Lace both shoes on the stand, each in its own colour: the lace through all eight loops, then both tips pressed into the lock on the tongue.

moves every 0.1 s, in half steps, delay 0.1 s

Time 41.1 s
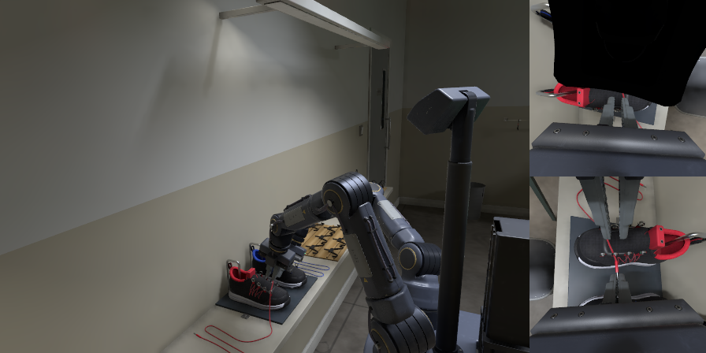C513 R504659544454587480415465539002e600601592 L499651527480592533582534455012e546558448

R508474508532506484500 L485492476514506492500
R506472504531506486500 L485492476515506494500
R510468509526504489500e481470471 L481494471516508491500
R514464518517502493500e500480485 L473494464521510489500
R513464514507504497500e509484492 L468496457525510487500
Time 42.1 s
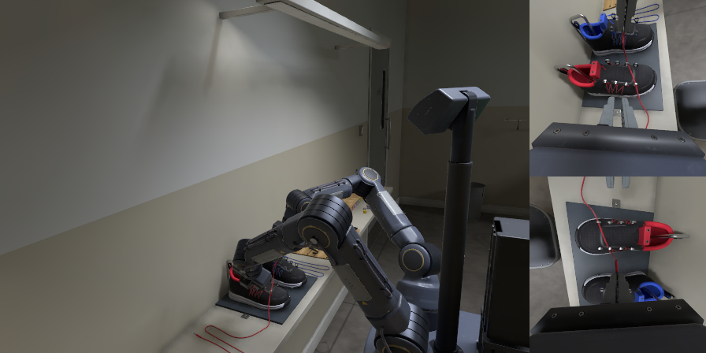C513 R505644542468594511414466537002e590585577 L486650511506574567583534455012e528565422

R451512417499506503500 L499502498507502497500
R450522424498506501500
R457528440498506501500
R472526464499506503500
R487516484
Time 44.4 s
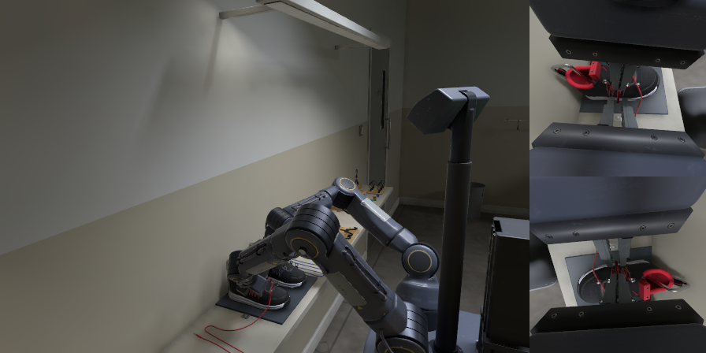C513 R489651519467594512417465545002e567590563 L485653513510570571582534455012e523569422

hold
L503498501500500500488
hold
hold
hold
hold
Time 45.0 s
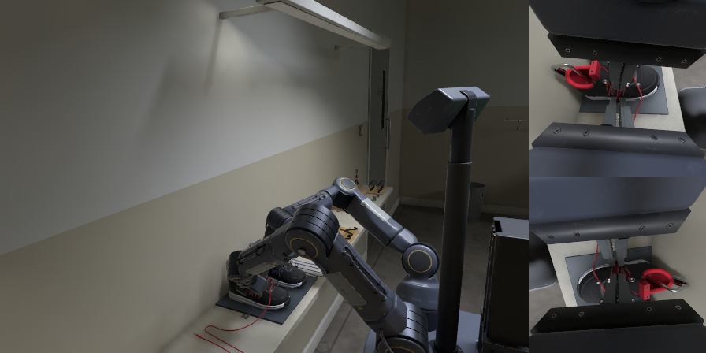C513 R489651519467594512417465545002e567590563 L485653513510570571583534455004e523569422

hold
R502498499500500500510
hold
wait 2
R503498501
R508496508 L502500499
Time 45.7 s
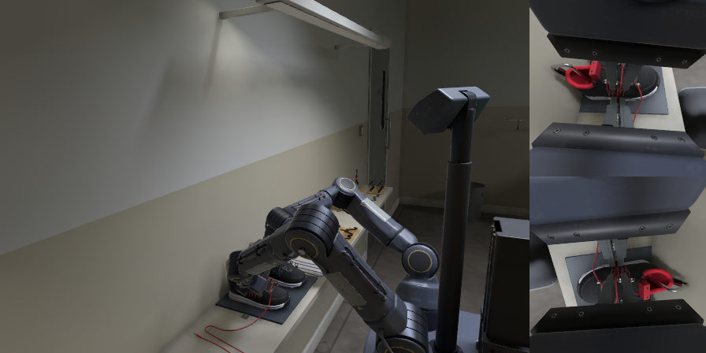C513 R489651519468594512417466545012e567590563 L485653513510570571583534455003e523569422

R513492516 L501504502
R514492522e514502518 L498510505
R514494527 L495514509
R511500526 L494520511
R508502523 L494522511502500499500e481514517
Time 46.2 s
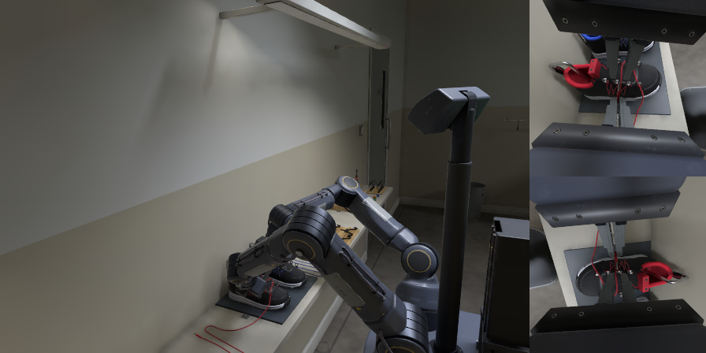C513 R492650524468594512417466545012e571589567 L484655514510570571583534455003e521570423

R505502517 L495518509
R504502509 L498508505
R503500503 L501502502
hold
hold
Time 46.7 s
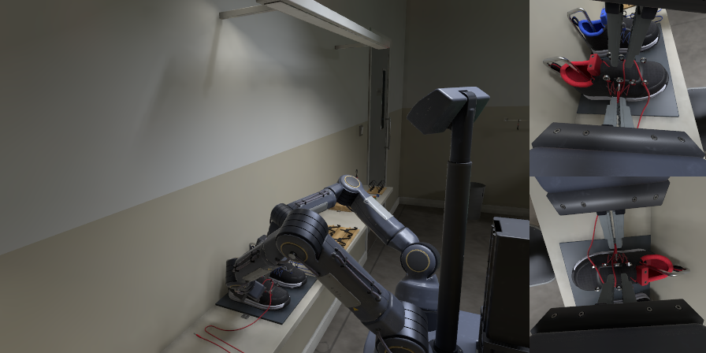C513 R493650528468594512417466545012e573589569 L483659516510569571583534455003e518573426

R500504500 L503500503
R498510501 L505500507498500501500
R496514502 L508498509
R496516502 L511496510
R496516500 L513494514
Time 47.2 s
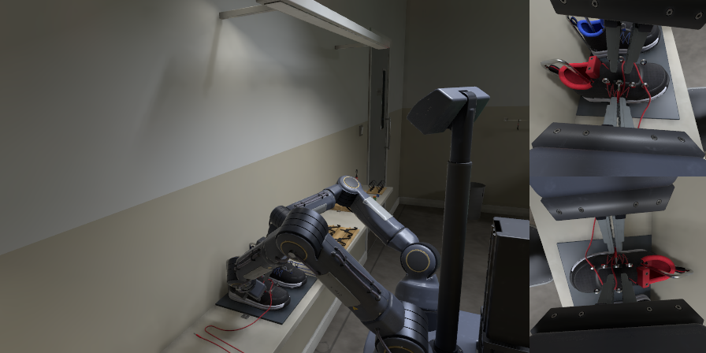C513 R492653528468594512417466545012e572590569 L484659518510570571583534455003e518572427

R497512497 L513492516
R497506497 L512492512
R499504498 L508494509
L507496506
R502500499
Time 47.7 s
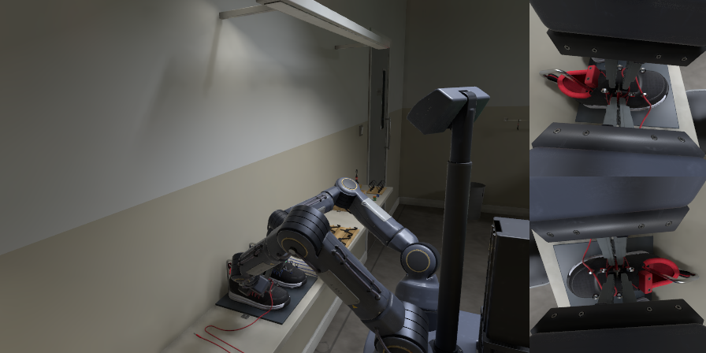C513 R491656528468594512417466545012e571591569 L486658521510570571583534455003e519572428

hold
R502498499500500500488
hold
hold
hold
hold
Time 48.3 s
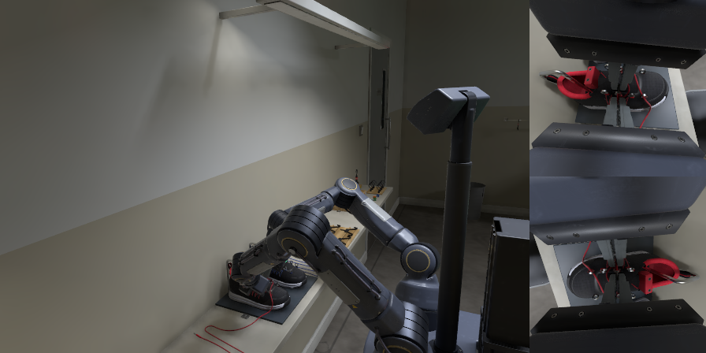C513 R491656528468594512417466545003e571591569 L486658522510570571583534455003e519572428

hold
hold
hold
L502498499500500500510
L502498499500500500508
hold
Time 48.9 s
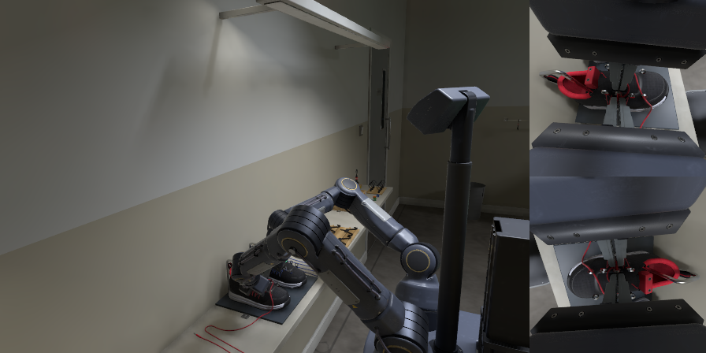C513 R491656528468594512417466545002e571591569 L486658522510570571583534455004e519572428

hold
R503496503 L501496497
R508494509 L501490493
R516492517 L503482488
R518490523e518498516 L504476483
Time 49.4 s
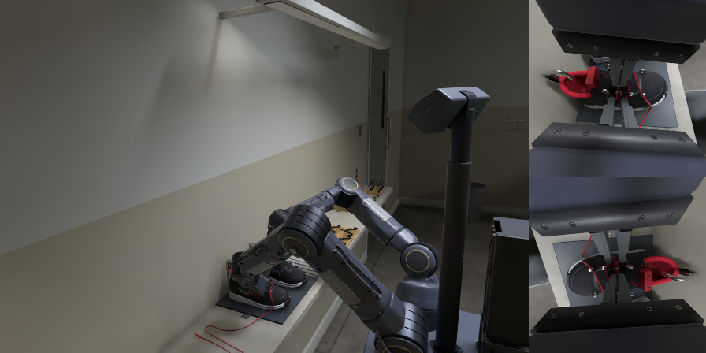C513 R492655529468594512417466545002e572591569 L486657521510570571583534455012e519571428

R515488520494498502500e524504525 L505474487493498505500
R511490510482494508500 L509472496482494510500
R506490504473490514500 L514472507475490513500
R502488506472488516500 L514472513472488516500
R500490504472488516500 L512476517472488516500
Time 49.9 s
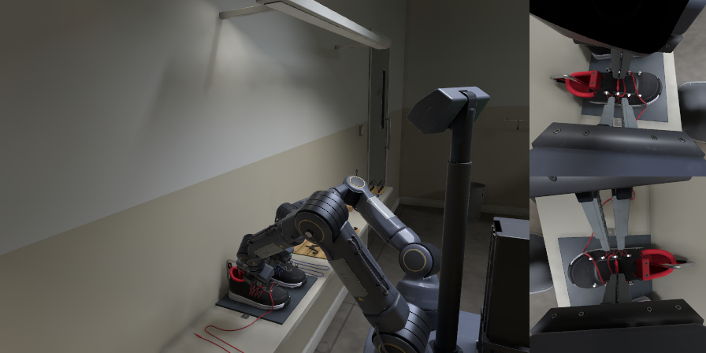C513 R494653533461592498417466545002e580592577 L488650519501579561583534455012e529564429

R500490504471488515500 L511478521471488515500
R499490507471488515500 L510482522471488515500
R496490511470488515500e531560546 L508482525472488516500
R494490511472488516500e525568542 L505484526471488515500
R492490512472488516500 L502486525471488515500
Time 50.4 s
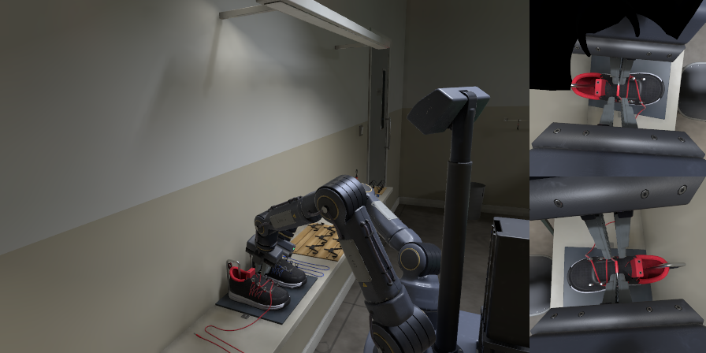C513 R493650535450581469417466545002e591602589 L491645526483591538582534455012e541559443

R493492509475490513500 L500490520476490515500
R494492507482494510500 L499492513482492510500
R497494503490496507500 L499494507490496507500
hold
L501498497500500500500
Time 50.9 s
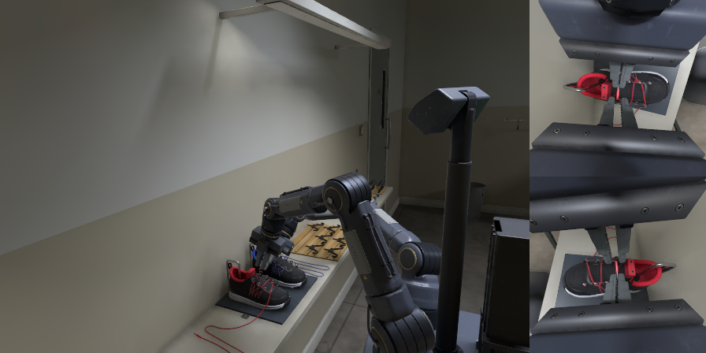C513 R492649538446569453417466545002e595616596 L490643530472594520582535455012e548560457

hold
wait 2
L501500497
R500500496 L500500496
hold
R500498496
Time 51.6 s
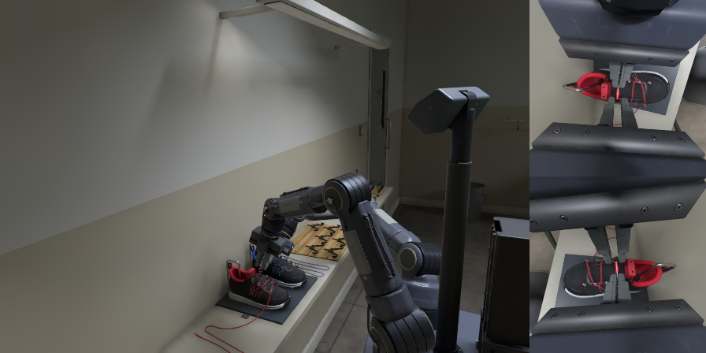C513 R492649537446569453417466545002e595616596 L490643530472594520582534455012e548560457

hold
L501498497
L499500498
L498508501
L494516502
L496516500
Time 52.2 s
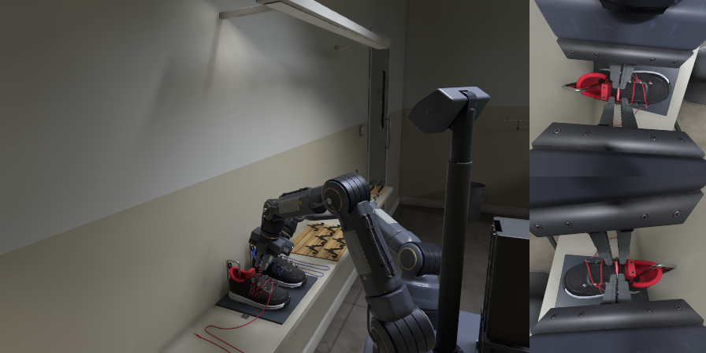C513 R491649537446569453417466545002e595616596 L490644530472594520582534455012e547561457

L497510499
hold
hold
L501498497500500500488
hold
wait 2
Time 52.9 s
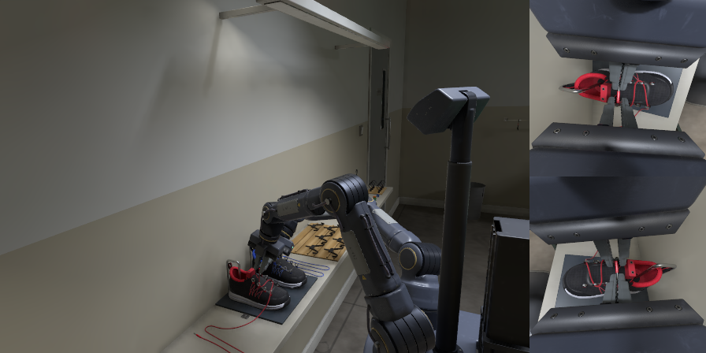C513 R491649537446569453417466545002e595616596 L489646530472594520582534455012e546561458

hold
hold
R501500497500500500510
hold
hold
hold
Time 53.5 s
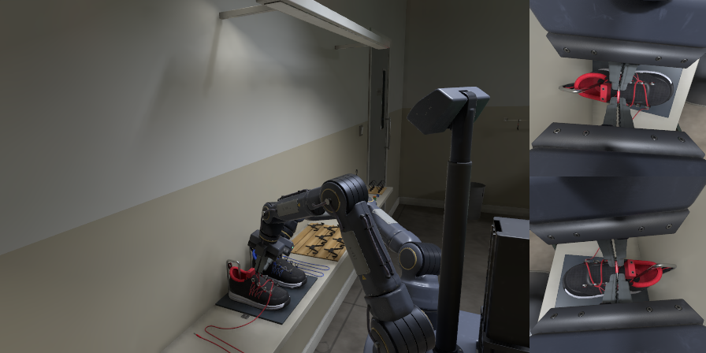C513 R491649537446569453417466545010e595616596 L489646530472594520582534455004e546561458

R502498499
R505500507 L499500498
R508502514
R508504518 L499504498
R509506520 L498508496
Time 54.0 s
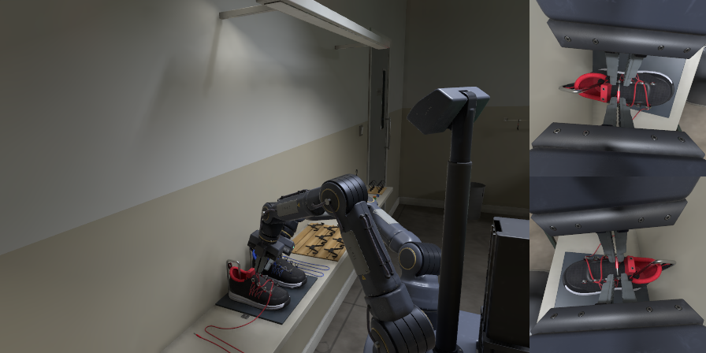C513 R492649540446569453417466545012e596617596 L488646531472594520582534455004e546561459

R510508522 L493512494
R509510520 L492514492
R506508513 L493512494
R503506507 L496508495
hold
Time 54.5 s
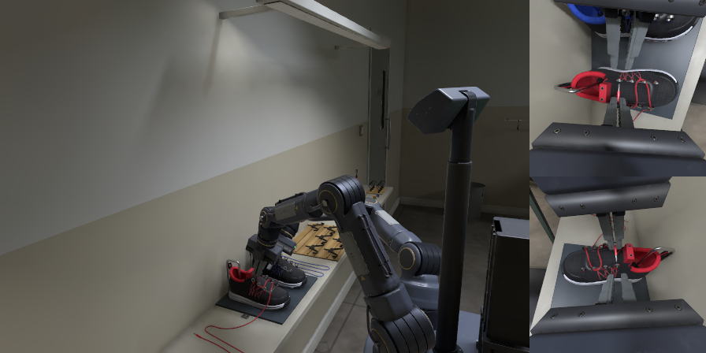C513 R494652545446569453417466545012e600619598 L487650530472594520582534455004e545562459

L500500496
hold
hold
R498502496 L502502499
R495506493 L501504502498498501500
R492510491 L503506507
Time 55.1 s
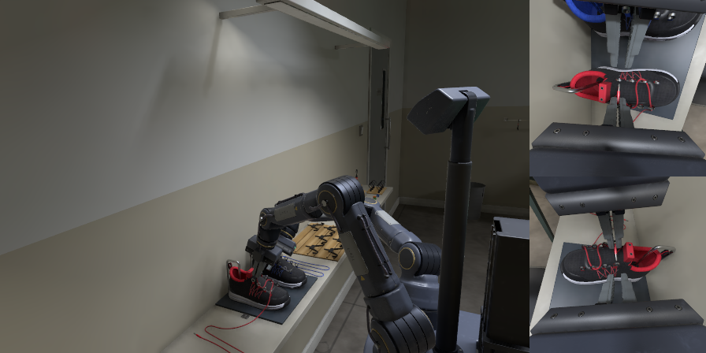C513 R494653545446569453417466545012e600620598 L486651530472594520582534455004e545563459

R491512489 L506506513
R493510488 L508504514
R495504489 L508504514
R496502491 L508504514
R497500493 L505504511
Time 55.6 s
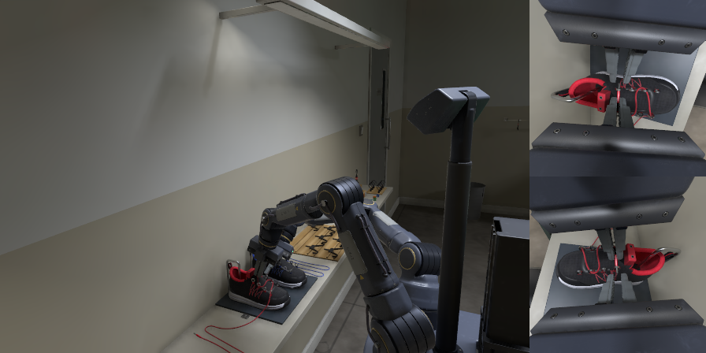C513 R492655543446569453417466545012e597620597 L488652534472594519583534455004e545564463

L502500506
R500498496
hold
R501498497500500500488
hold
hold
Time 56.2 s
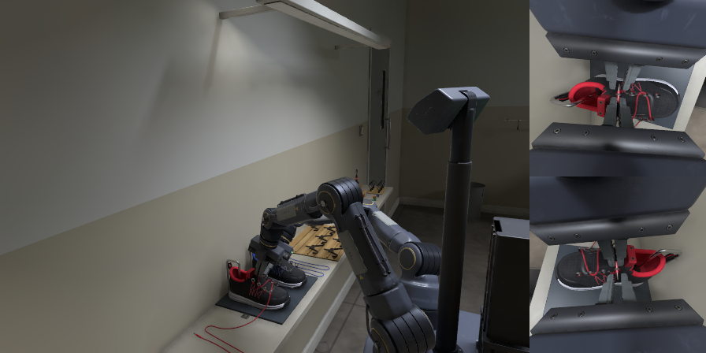C513 R491655542446569453417466545012e596620597 L488653535472594519583534455004e545565465

hold
hold
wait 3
L501500497501500502510
L501500497501500502508
L501498497500500500500
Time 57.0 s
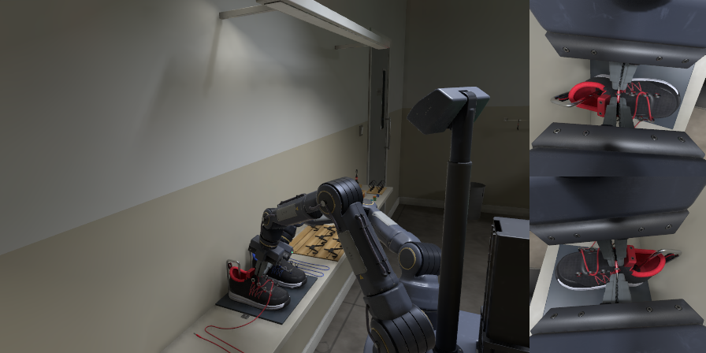C513 R491655542446569453417466545002e596620597 L488653535471594519582535455004e545565465

L501498497
R503500503e501510502 L503494497
R507504510 L506488498
R509506516 L510480498
R511506521 L512472497
